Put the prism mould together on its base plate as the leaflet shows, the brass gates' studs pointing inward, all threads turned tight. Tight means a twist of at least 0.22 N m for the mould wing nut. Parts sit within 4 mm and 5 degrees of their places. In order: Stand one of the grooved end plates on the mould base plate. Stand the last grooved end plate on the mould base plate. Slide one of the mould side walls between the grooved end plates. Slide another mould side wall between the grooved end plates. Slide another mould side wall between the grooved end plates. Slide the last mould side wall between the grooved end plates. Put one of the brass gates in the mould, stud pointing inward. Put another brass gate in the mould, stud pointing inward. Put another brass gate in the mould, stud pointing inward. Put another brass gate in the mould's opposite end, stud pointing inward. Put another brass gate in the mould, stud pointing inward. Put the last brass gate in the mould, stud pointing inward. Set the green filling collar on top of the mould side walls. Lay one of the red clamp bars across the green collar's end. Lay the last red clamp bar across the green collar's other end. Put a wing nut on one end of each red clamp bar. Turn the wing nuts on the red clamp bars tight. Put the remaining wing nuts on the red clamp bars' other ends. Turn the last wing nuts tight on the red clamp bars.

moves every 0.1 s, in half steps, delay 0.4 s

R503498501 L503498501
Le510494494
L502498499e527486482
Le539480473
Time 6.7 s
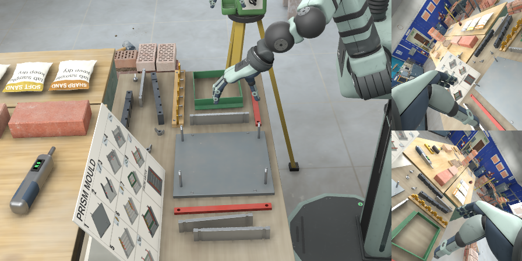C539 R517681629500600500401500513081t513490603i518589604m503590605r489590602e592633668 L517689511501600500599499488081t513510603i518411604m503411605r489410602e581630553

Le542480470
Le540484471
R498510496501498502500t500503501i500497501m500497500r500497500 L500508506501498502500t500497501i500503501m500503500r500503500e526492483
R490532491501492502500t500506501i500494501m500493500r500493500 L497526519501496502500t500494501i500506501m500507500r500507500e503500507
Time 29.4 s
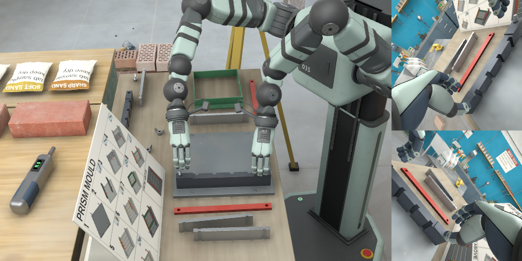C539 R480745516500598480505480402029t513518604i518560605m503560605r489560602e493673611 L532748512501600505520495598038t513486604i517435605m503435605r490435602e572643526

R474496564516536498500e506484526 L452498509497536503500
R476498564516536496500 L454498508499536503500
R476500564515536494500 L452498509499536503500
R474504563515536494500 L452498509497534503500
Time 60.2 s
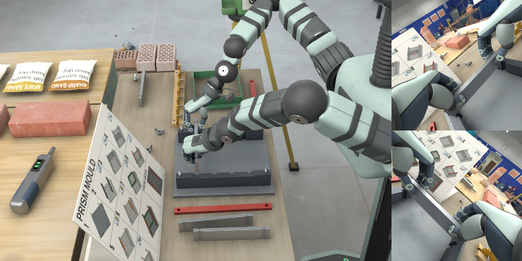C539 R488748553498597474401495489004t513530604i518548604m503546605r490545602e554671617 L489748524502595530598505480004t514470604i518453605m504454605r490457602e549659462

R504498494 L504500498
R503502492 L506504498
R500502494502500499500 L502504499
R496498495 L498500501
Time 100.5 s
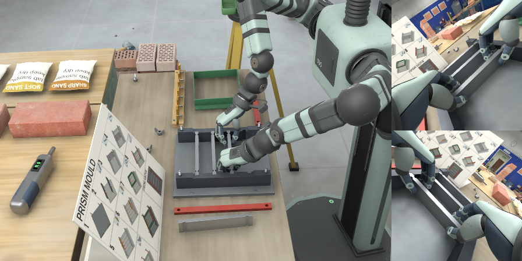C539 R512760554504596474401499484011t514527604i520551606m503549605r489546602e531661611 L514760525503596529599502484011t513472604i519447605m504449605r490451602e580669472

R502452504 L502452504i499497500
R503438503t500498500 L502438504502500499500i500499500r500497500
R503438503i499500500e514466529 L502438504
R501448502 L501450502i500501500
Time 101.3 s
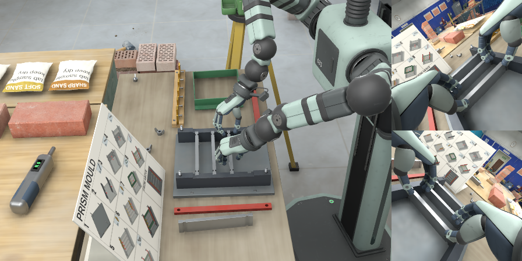C539 R513748554504596474401499484025t513521605i518559605m503558605r489558602e535653616 L515748525503595530599502485025t513479605i518441605m503442605r490442602e585662473

hold
hold
hold
R502500506 L500498506e496506500
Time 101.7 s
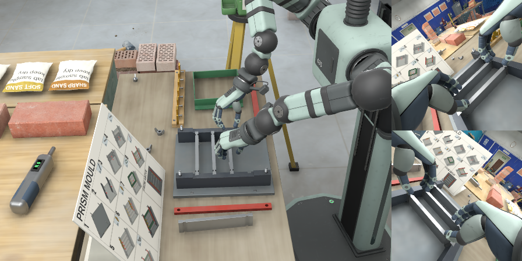C539 R512744554504596474401499484025t513520605i517558605m503558605r489558602e536651618 L514744525503595530599501485024t513479605i518442605m503442605r490441602e587660473

hold
hold
R501498502
hold
hold
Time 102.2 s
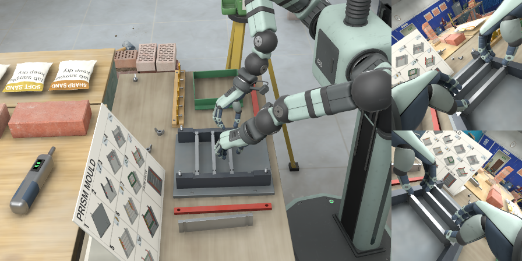C539 R512744555504596474401499484025t513520605i517558605m503558605r489558602e536651619 L514744525503596529599501484024t513479605i518442605m503442605r490441602e586661473

B501499506
B503498516
B506496527
B509494538
B511493548
B513492557
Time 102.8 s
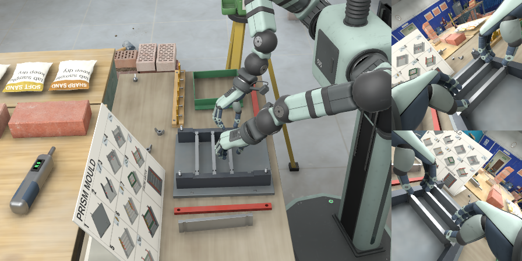C539 R512744554504596474401499483025t513520605i517558605m503558605r489558602e536651618 L515744525503596529599502485024t513479605i518442605m503442605r490441602e587661473

B515491564
B517490572
B518490577
B519490580
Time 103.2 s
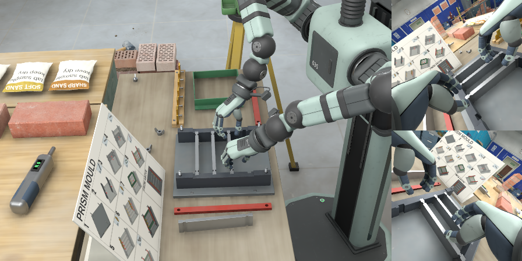C539 R513744543507596474404499471025t513520605i517558605m503558605r489558602e529651611 L519744514499596530600501498024t513479605i518442605m503442605r490441602e595661472

B519489581
B518489580
B518490578
B517490575
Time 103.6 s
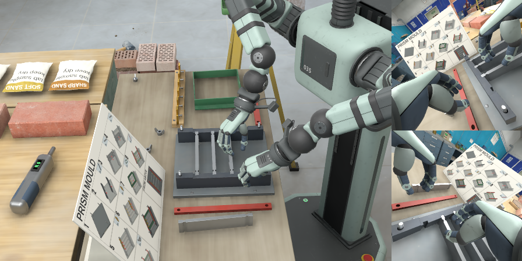C539 R517744523513596477413499451025t513520605i517558605m503558605r489558602e519651594 L529744496493596529598501519024t513479605i518442605m503442605r490441602e612661471

B516491569
B514492562
B513493554
B510493545
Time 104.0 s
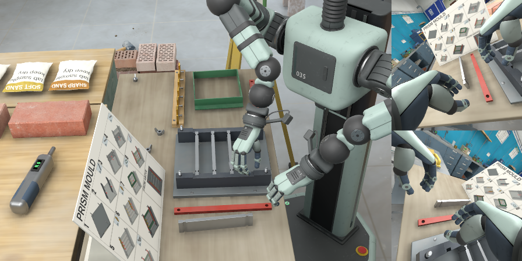C539 R526744503518596480427499432025t513520605i517558605m503558605r489558602e511651572 L544744480486596526591502542024t513479605i518442605m503442605r490441602e631661475

B508495534
B505497523
B503498512
hold
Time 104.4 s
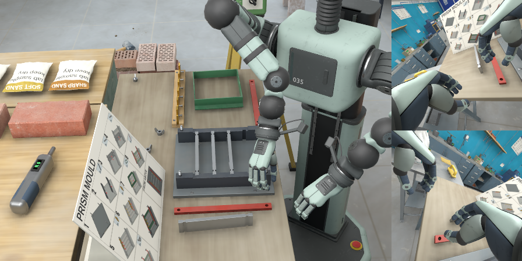C539 R536744490521596484440499420025t513520605i517558605m503558605r489558602e509651554 L558744470482595524582502557024t513479605i518442605m503442605r490441602e645661482

hold
R494498502500498500500
R478498498500492500500
R454498493500482500500
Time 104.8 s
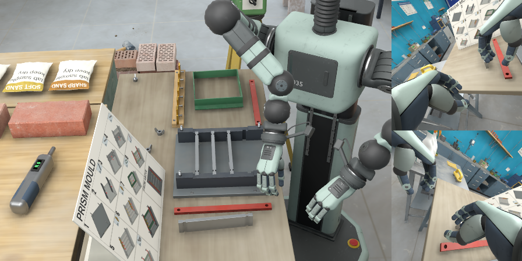C539 R540744486522596485445499417025t513520605i517558605m503558605r489558602e509651547 L563744468480595522579502562024t513479605i518442605m503442605r490441602e650661485

R427498486499472498500
R411498484499464498500
R404498483499462498500
R404498483499460498500 L497498503500498500500
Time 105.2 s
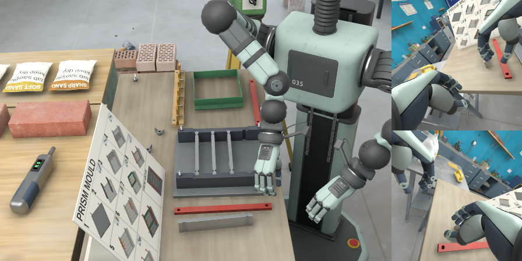C539 R537744486522597486448500414025t513520605i517558605m503558605r489558602e507651548 L563744468480595522579502562024t513479605i518442605m503442605r490441602e650661485

R406498482500460500500 L483498507500492500500
R406498482500460500500 L463498511500482500500
R406498480500460500500 L443498515500472500500
R404502483500460500500 L428498519500466500500
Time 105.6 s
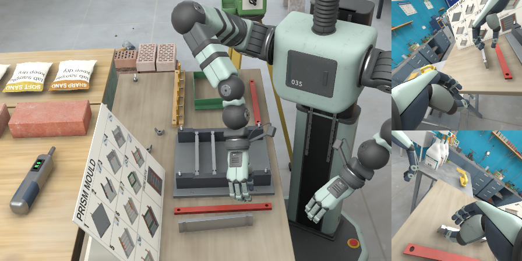C539 R519744482527596492471500404025t513520605i517558605m503558605r489558602e488656558 L562744468481596522579501562024t513479605i518442605m503442605r490441602e650661485

R409514483499462498500 L418498522500462500500
R420530485499466498500 L418498522500460500500
R449542493500478500500 L418496521500462500500
R480542498500490500500 L420496520502462499500
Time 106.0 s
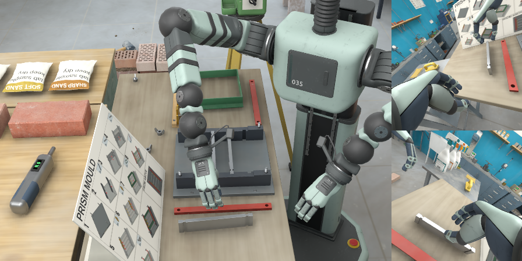C539 R499744478528596501500501400025t513520605i517558605m503558605r489558602e478663564 L554744469478596519568501573024t513479605i518442605m503442605r490441602e641658484

R498526501498496501500 L422498521502460499500
L423502523500460500500
L425514522500462500500
L432528519500466500500
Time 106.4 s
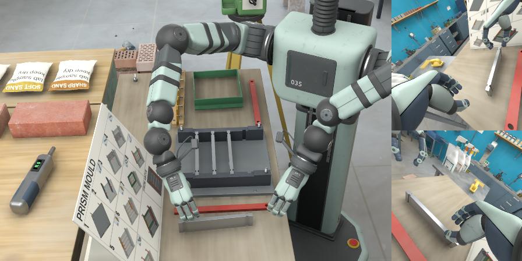C539 R484751475528596507521501402025t513520605i517558605m503558605r489558602e476673560 L536744473475596512545501589024t513479605i518442605m503442605r490441602e614651487

L455540512500476500500
R502498499 L481542506501488502500
L498528501
hold
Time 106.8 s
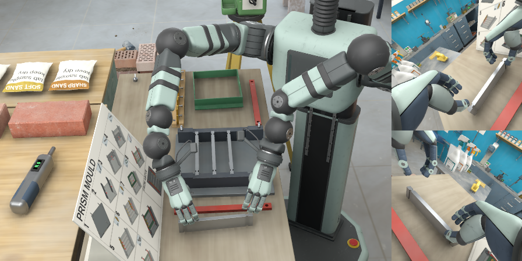C539 R484754476528596507522500402025t513520605i517558605m503558605r489558602e476675559 L522745476473596506521500598024t513479605i518442605m503442605r490441602e589653497

hold
hold
hold
hold
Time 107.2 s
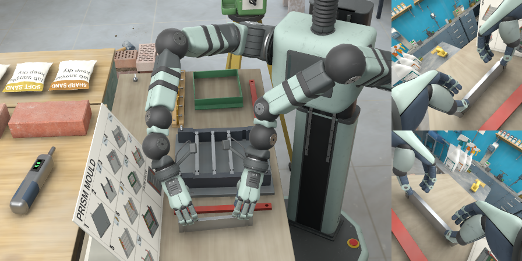C539 R484754475528596507522500402025t513520605i517558605m503558605r489558602e476675559 L515753477472596503509500600024t513479605i518442605m503442605r490441602e578660500

R504498500 L504498498
R507498497 L507498495
hold
hold
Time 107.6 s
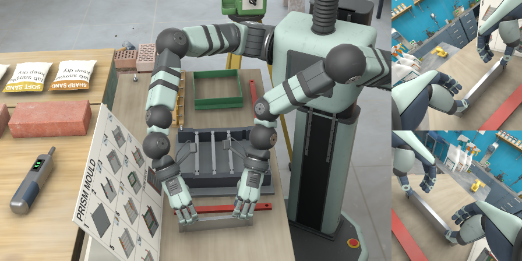C539 R484754475528596507522500402025t513520605i517558605m503558605r489558602e476675559 L515753478472596503510500600024t513479605i518442605m503442605r490441602e578660500

hold
R502518504 L502520504497500499500
R502538504 L500540504
R502546504 L501546502
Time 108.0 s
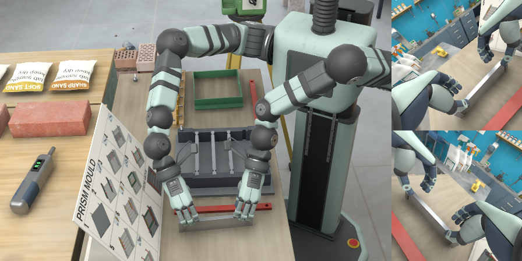C539 R485754475528596507522500402025t513520605i517558605m503558605r489558602e476676558 L515753477472596503510500600024t513479605i518442605m503442605r490441602e578660500

R503540501 L501540502
R504522500 L503524501
hold
R503498503 L505498502
